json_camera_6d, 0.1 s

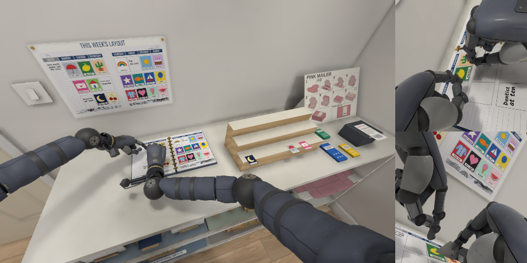R -202 87 714, -19 -2 98, -3 -100 -3, 0, tips 16 42 123, 17 52 125, 6 45 63, -10 43 56, -22 42 51. L -293 110 708, 2 72 69, -56 58 -60, 0, tips 33 -78 94, 29 -110 122, 6 -41 64, -10 -37 59, -22 -38 54. Base. Head -9 42. Camera 605, 0 -74 -67
{"right": {"position": [-0.202, 0.087, 0.714], "rotation": [-0.981, 0.033, -0.191, -0.029, -0.999, -0.028], "gripper": 0.000, "thumb": [0.016, 0.042, 0.123], "index": [0.017, 0.052, 0.125], "middle": [0.006, 0.045, 0.063], "ring": [-0.010, 0.043, 0.056], "little": [-0.022, 0.042, 0.051]}, "left": {"position": [-0.293, 0.110, 0.708], "rotation": [0.832, 0.373, -0.411, -0.555, 0.580, -0.596], "gripper": 0.000, "thumb": [0.033, -0.078, 0.094], "index": [0.029, -0.110, 0.122], "middle": [0.006, -0.041, 0.064], "ring": [-0.010, -0.037, 0.059], "little": [-0.022, -0.038, 0.054]}, "base": [0.000, 0.000, 0.000], "head": [-0.155, 0.735]}

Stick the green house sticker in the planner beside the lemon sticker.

{"right": {"position": [-0.202, 0.099, 0.723], "rotation": [-0.980, 0.031, -0.198, -0.027, -0.999, -0.024], "gripper": 0.000, "thumb": [0.016, 0.051, 0.120], "index": [0.019, 0.043, 0.121], "middle": [0.006, 0.045, 0.063], "ring": [-0.010, 0.043, 0.056], "little": [-0.021, 0.041, 0.051]}, "left": {"position": [-0.293, 0.110, 0.708], "rotation": [0.832, 0.373, -0.411, -0.555, 0.580, -0.596], "gripper": 0.000, "thumb": [0.032, -0.078, 0.095], "index": [0.029, -0.109, 0.122], "middle": [0.006, -0.041, 0.064], "ring": [-0.010, -0.037, 0.059], "little": [-0.022, -0.038, 0.055]}, "base": [0.000, 0.000, 0.000], "head": [-0.154, 0.735]}
